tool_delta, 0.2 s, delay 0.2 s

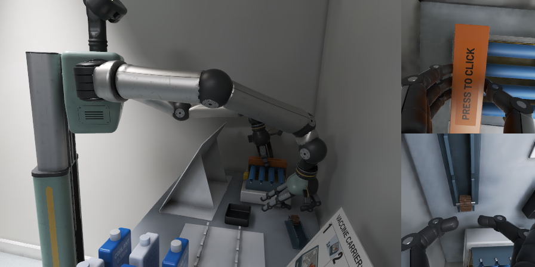R 321 439 830, -1 96 29, -99 -4 10, 27, tips 0 -23 129, 23 102 129, 0 21 131, -23 103 129. L 301 390 1167, 29 96 -5, -24 2 -97, 38, tips 0 28 144, 23 -28 145, 0 -28 146, -23 -27 146. Base. Camera 499, 1 23 97, 100 -3 0

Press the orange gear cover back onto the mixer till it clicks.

R499499500500500500501t500500500i500500500m500500500r500499500 L501502500499500500485t500457478i500528489m500528490r500528490 B500500500
